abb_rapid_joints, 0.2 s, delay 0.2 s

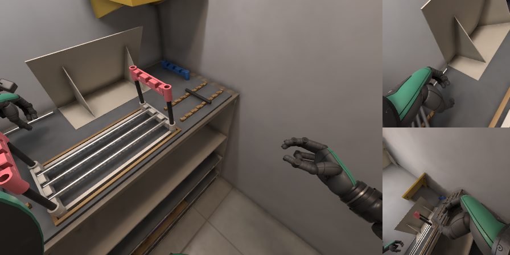R joints 6 77 -41 118 -140 -27 -74, 411 -148 144, 8 100 0, 100 -8 0, 27, tips 15 26 124, 24 68 126, 6 68 126, -10 40 66, -21 40 59. L joints -20 50 49 101 48 -73 16, 364 636 116, 5 -2 -100, -81 -58 -3, 34, tips 15 -22 124, 23 -71 125, 6 -71 125, -10 -40 66, -21 -40 59. Torso joints 306. Base. Head 14 43. Camera 108 21 502, 66 18 -73, 25 -97 -2
T_ROB_R: MoveAbsJ [6.2,77.3,-41.1,117.8,-139.6,-27.2,-74.3], vmax, fine, tool0;
T_ROB_R: g_MoveTo 27.4;
T_ROB_R: Set_thumb [15.1,25.6,124.4];
T_ROB_R: Set_index [23.5,68.2,125.6];
T_ROB_R: Set_middle [6.1,68.0,125.6];
T_ROB_R: Set_ring [-9.8,40.5,66.3];
T_ROB_R: Set_little [-21.0,39.6,59.2];
T_ROB_L: MoveAbsJ [-20.1,49.8,48.6,101.1,47.6,-73.3,15.6], vmax, fine, tool0;
T_ROB_L: g_MoveTo 33.9;
T_ROB_L: Set_thumb [15.2,-22.2,124.4];
T_ROB_L: Set_index [23.3,-71.2,125.1];
T_ROB_L: Set_middle [6.2,-71.1,125.2];
T_ROB_L: Set_ring [-9.7,-40.1,65.8];
T_ROB_L: Set_little [-21.0,-39.5,59.4];
Set_torso [305.8];
Set_base [0.0,0.0,0.0];
Set_head [14.3,43.0];

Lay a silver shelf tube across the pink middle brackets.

T_ROB_R: MoveAbsJ [6.1,77.4,-41.0,118.0,-139.4,-27.2,-74.4], vmax, fine, tool0;
T_ROB_R: Set_thumb [14.9,25.6,124.4];
T_ROB_R: Set_index [23.5,68.3,125.6];
T_ROB_R: Set_middle [6.9,67.7,125.5];
T_ROB_R: Set_ring [-9.9,40.2,65.9];
T_ROB_R: Set_little [-21.5,39.6,58.6];
T_ROB_L: MoveAbsJ [-17.8,51.7,48.2,87.2,40.0,-69.4,20.8], vmax, fine, tool0;
T_ROB_L: g_MoveTo 34.3;
T_ROB_L: Set_thumb [15.1,-22.3,124.4];
T_ROB_L: Set_middle [6.1,-70.8,125.2];
T_ROB_L: Set_ring [-9.7,-40.7,64.8];
T_ROB_L: Set_little [-20.8,-39.6,59.5];
Set_torso [305.0];
Set_base [0.1,0.0,0.0];
